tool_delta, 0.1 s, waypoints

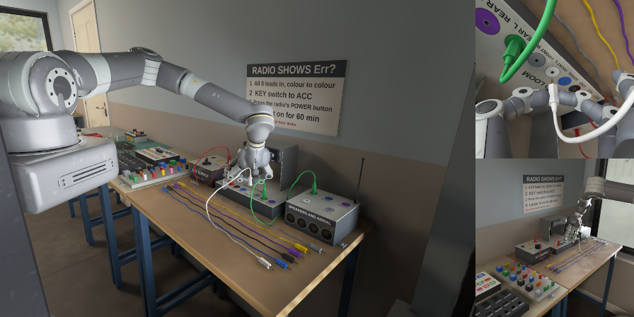R 50 370 908, -7 91 41, -100 -8 1, 8, tips 0 -18 157, 30 94 176, 0 13 160, -30 95 176. Base. Camera 1323, 0 29 96, 100 -1 0

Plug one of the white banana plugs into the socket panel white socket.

R500500501500500500492t500506497i500500500m500490495r500500501 B499500500
